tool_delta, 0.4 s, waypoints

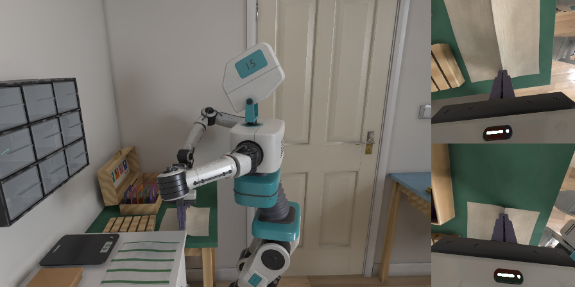R -162 667 1274, 0 100 0, 100 0 -1, 2. L -164 667 1075, 0 100 0, 100 0 -1, 2. Base. Camera 700, -1 27 96, 100 3 0

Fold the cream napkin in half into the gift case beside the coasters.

R509497434500500500498 L509497434500500500498 B500500500
